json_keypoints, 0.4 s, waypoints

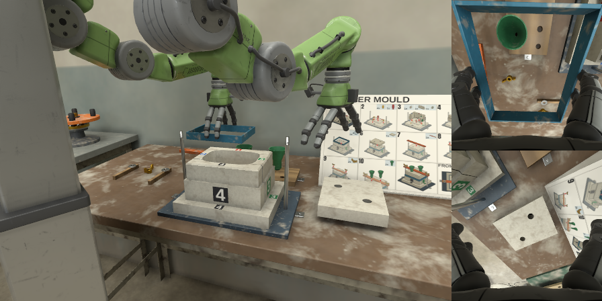R 528 -148 172, 0 0 -100, 100 4 0, 126, tips 18 -101 127, 18 102 129, -18 102 129, -18 -101 129. L 448 232 151, -1 0 -100, -86 -52 1, 126, tips 18 84 140, 18 -87 138, -18 -87 138, -18 85 139. Base. Camera -123 -538 371, 58 76 -29, 79 -61 -4
{"right": {"points": [528.0, -147.4, 292.0, 454.8, -150.6, 172.1, 600.8, -145.2, 171.9], "thumb": [18.3, -100.6, 127.2], "index": [18.4, 102.3, 128.6], "middle": [-18.4, 101.7, 129.0], "ring": [-18.4, -101.4, 129.1]}, "left": {"points": [448.8, 231.9, 270.6, 385.0, 194.7, 151.1, 510.2, 270.1, 150.2], "thumb": [18.0, 84.3, 139.7], "index": [18.4, -86.7, 138.3], "middle": [-18.4, -86.6, 138.4], "ring": [-18.4, 84.9, 139.1]}, "base": [0.0, 0.0, 0.000]}

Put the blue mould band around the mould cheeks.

{"right": {"points": [527.5, -148.1, 292.2, 454.3, -151.2, 172.3, 600.3, -145.7, 172.1], "thumb": [18.2, -101.1, 126.7], "index": [18.4, 102.6, 128.4], "middle": [-18.4, 102.5, 128.3], "ring": [-18.4, -101.7, 128.8]}, "left": {"points": [425.7, 128.3, 298.6, 362.2, 90.2, 179.3, 487.5, 165.3, 178.0], "thumb": [18.0, 46.7, 149.6], "index": [18.4, -29.7, 149.3], "middle": [-18.4, -22.5, 148.4], "ring": [-18.4, 27.8, 149.1]}, "base": [0.1, 0.0, 0.000]}
